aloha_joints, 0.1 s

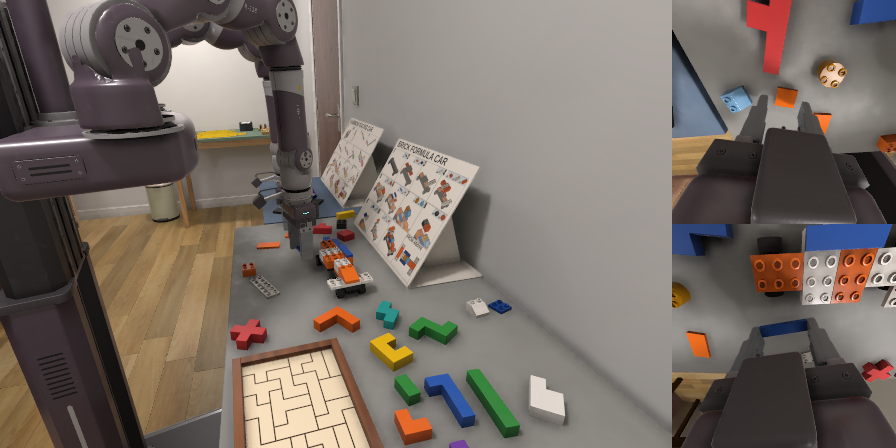R joints -31 57 31 90 4 3 25, 353 -15 60, -1 0 -100, 2 -100 0, 63. L joints 3 58 34 85 3 3 -36, 400 209 42, 0 0 -100, -49 -87 0, 45. Torso joints 849. Base. Camera 91 -806 447, 38 85 -37, 91 -42 -3
[0.060, 1.012, 0.597, 1.488, 0.056, 0.044, -0.631, 0.48, -0.532, 0.987, 0.536, 1.574, 0.077, 0.047, 0.431, 0.67, 0.849, 0.000, 0.000, 0.000]

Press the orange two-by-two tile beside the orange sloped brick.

[0.060, 1.013, 0.596, 1.488, 0.053, 0.044, -0.627, 0.48, -0.456, 0.891, 0.524, 1.650, 0.051, 0.080, 0.442, 0.56, 0.849, 0.000, 0.000, 0.000]
